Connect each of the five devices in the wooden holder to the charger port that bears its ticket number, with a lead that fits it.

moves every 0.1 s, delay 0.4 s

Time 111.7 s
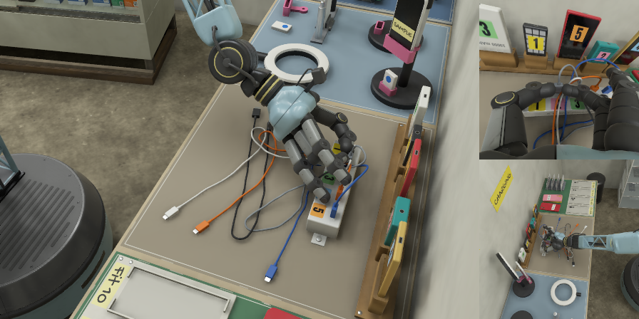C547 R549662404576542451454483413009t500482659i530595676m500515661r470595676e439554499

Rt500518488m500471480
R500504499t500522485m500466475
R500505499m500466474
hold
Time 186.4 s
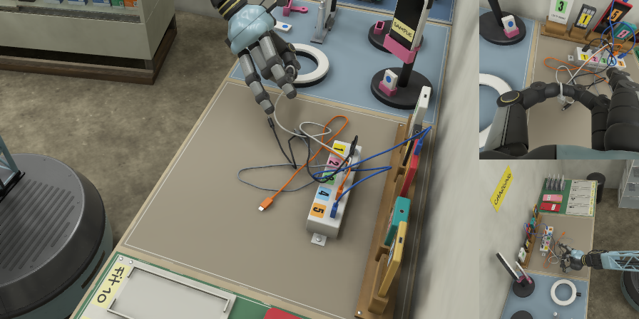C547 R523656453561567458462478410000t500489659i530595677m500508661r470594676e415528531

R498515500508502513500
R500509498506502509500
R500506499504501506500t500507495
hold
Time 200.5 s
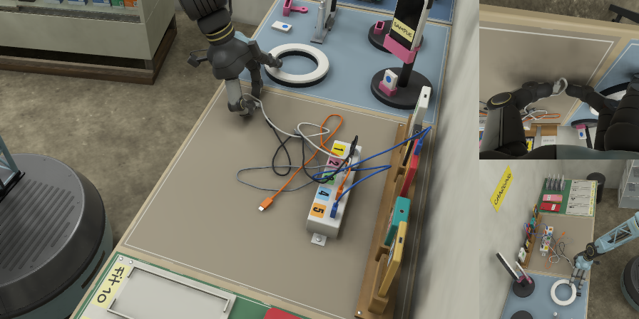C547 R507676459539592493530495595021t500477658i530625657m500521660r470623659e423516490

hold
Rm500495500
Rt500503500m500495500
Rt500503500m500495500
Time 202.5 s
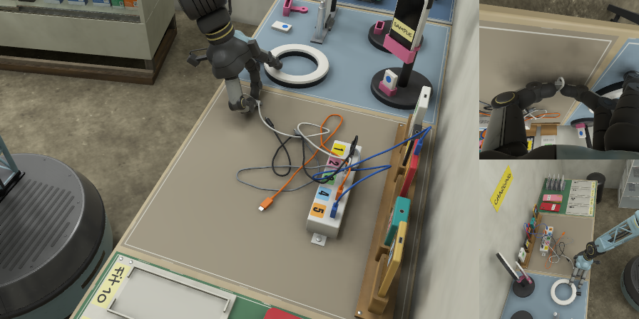C547 R507675459539592494529494595006t500483658i530616664m500512660r470616664e422515490

R503476497511512496500t500509495i500498501r500492505
R505476497512513496500i500497502m500486492
R508477496513513495500t500510494i500496503m500485491r500493504
R509478497513513495500i500495503m500484491r500494503
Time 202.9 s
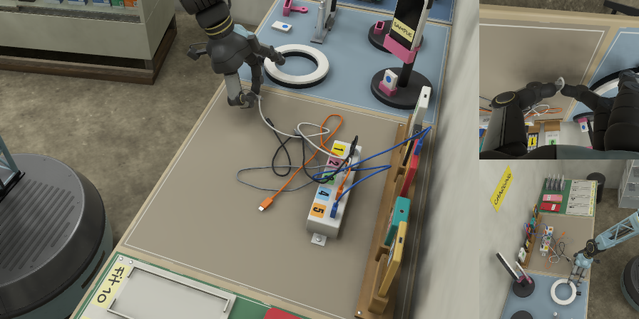C547 R508668458542591497539485591006t500483658i530612667m500512660r470614665e419509487

R510481494513513495500t500511494i500497501m500483490r500496502
R512481495513513495500i500500499r500499501
R514483494512513495500t500512493i500499500m500482489r500502499
R515484493512513495500m500481489
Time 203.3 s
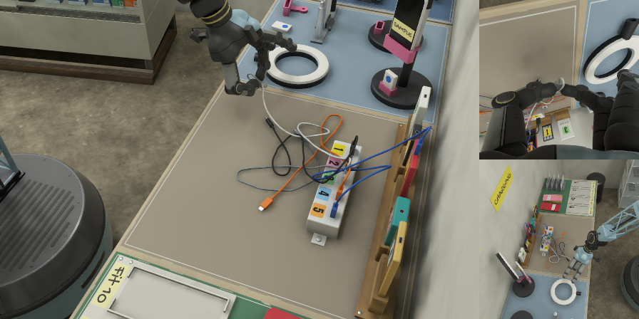C547 R511658457548587504554466577006t500483658i530608670m500512660r470605671e414503480

R516485493513513495500t500513492i500499501m500480488r500502499
R517486492513513495500m500480487
R518487492513513495500t500514491m500479486
R519488492512513495500
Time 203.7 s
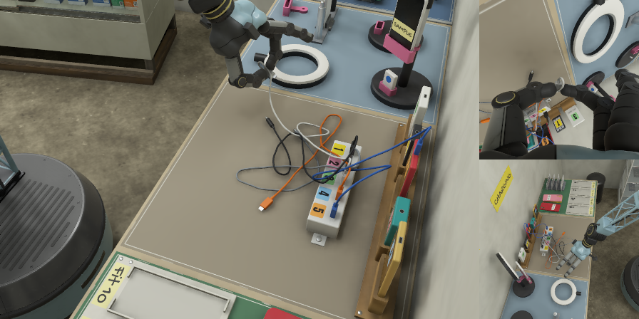C547 R516650455556582510564449558005t500483658i530606670m500512660r470604671e413501474

R520489492512513494500t500515491i500499500m500477485
R520490492512513494500
R521491492513513495500t500516490i500499501m500476484r500498501
R521492491513513495500e507508496
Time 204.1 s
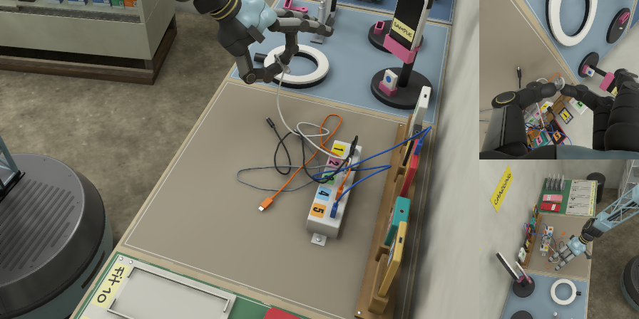C547 R524645451564576513569436534005t500483659i530606671m500512661r470606671e413501469

R522492490512513494500t500517489i500498501m500475483r500498501
R523493492512513494500
R523493491512513495500t500518489i500498501m500473482r500498501
R523494490512513495500
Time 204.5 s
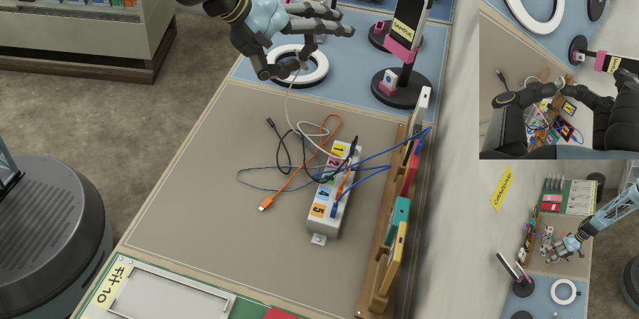C547 R532641448571569513568427511005t500483659i530605671m500512661r470605671e415504466

R523494492512513494500t500519488i500498501m500472480r500497501
R523495492512513494500t500520487m500471479r500498501
R523496491512513495500
R523496490513513495500t500521486i500498501m500469478r500498501
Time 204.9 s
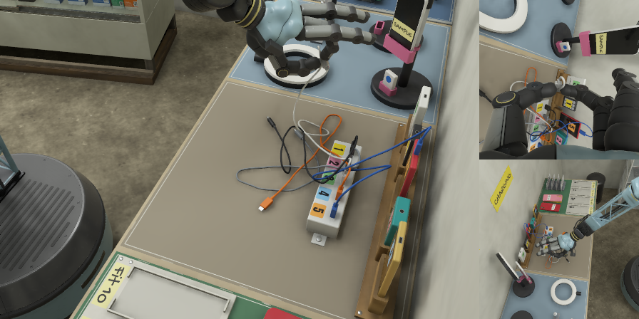C547 R543637443580560509560423481005t500484659i530603672m500512661r470603672e418508464

R523496491513514494500
R522498492512514494500t500521485i500498501m500468476r500498502e511514508
R522497494512513495500t500522485i500498501m500467475r500498501e510514509
R522498492512513495500e510514508
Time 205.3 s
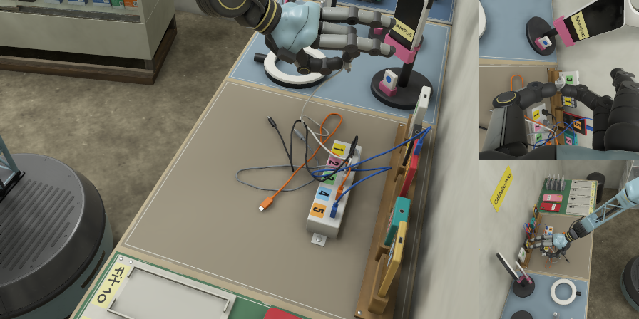C547 R552636440585553505550424459005t500484659i530601673m500512661r470601673e422512462

R521498491512514495500t500523483i500498501m500466473r500497501
R521499493512514495500
R520498495512513494500t500524483i500497501m500465472r500498501
R519499494512513494500
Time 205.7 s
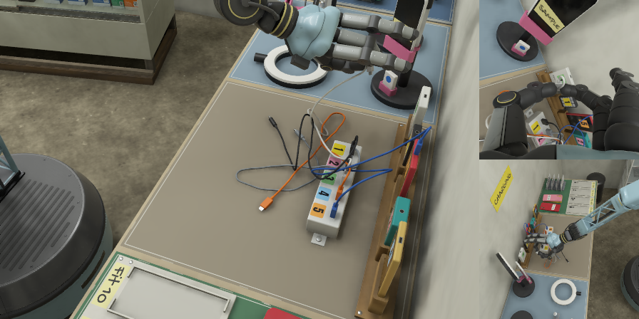C547 R562634436589546497534430437005t500484660i530599674m500512662r470599674e426518464

R518499493512514495500
R517500494512514495500
R516500496511513495500
R515500495511513495500t500524482i500499501m500464471r500498501
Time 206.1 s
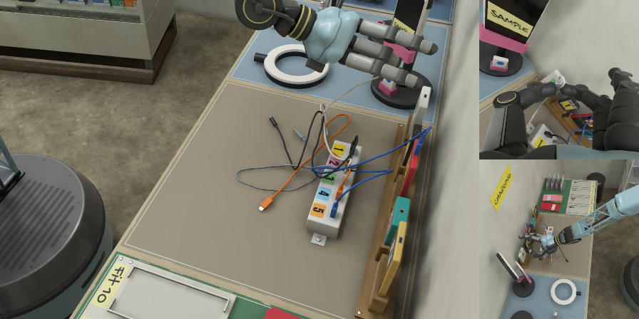C547 R572633432591540486512443418005t500484660i530596675m500512662r470596675e430524467

R514500496512514495500
R512501497512514495500
R511501497512514495500
R510501497512513495500
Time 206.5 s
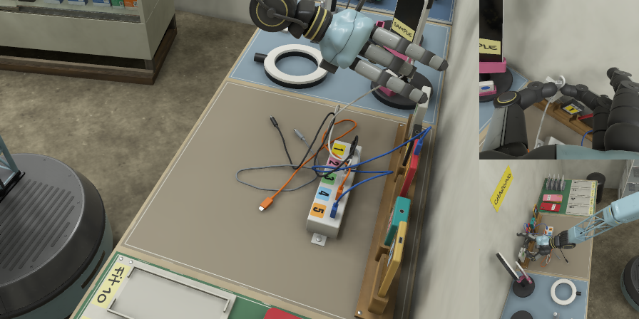C547 R578633430590537477495457410005t500484660i530596675m500512662r470596675e434531471

R508502497511512495500
R506502498509511496500
R504501499507509497500e503514521
R502499501504505498500e501509516
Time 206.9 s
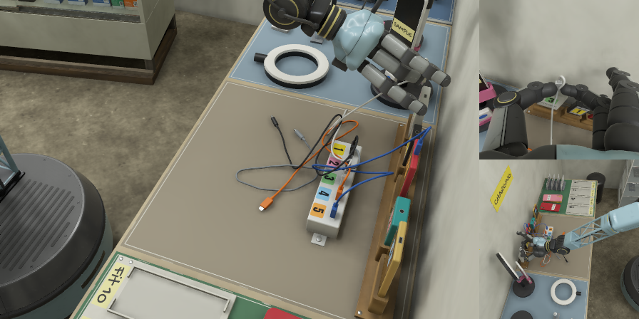C547 R583634428587536466473475407005t500484660i530595676m500512662r470595676e437537478

R500500500502503499500
Rt500523483i500499500m500466473
Rt500520486i500496501m500470478r500496502
Rt500517489i500493503m500474483r500492503
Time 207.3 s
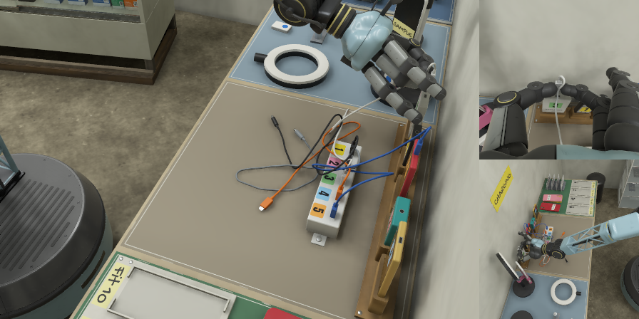C547 R586634427584536459460489409005t500484660i530595676m500512662r470594676e438543485

Rt500513491i500495502m500479487r500494502
Ri500499500m500480487r500499500
R500501499i500503499r500504499
R499503499501499500500
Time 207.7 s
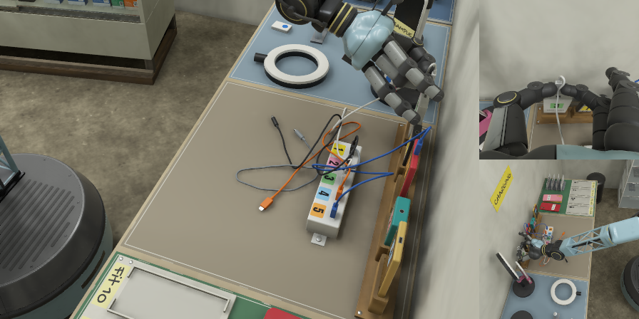C547 R586634427583536458458490410005t500484660i530592677m500512662r470593677e438543487

R498505499i500504499r500504499
R497506497502498500500
R498507499
R499506498501499500500t500514491i500501499m500478486r500501499
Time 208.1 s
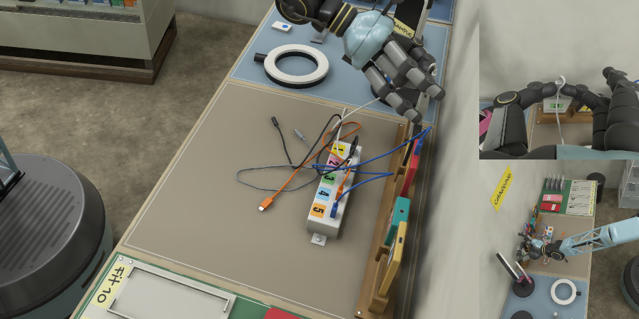C547 R586635427583536458458490410005t500484660i530591678m500512662r470591678e438543486

R499505500t500513491m500480487
R499503500501500500500
R500502500
hold
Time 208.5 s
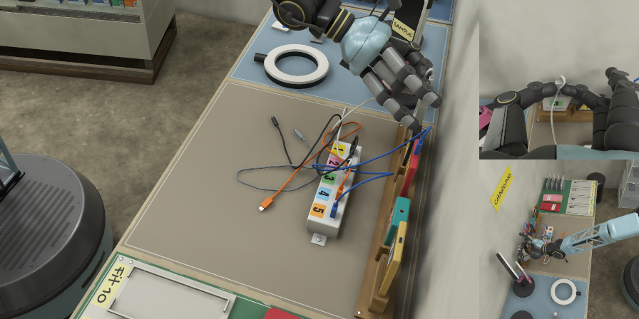C547 R585637426584537460460492409005t500484660i530594677m500512662r470594677e438543481

hold
hold
hold
hold
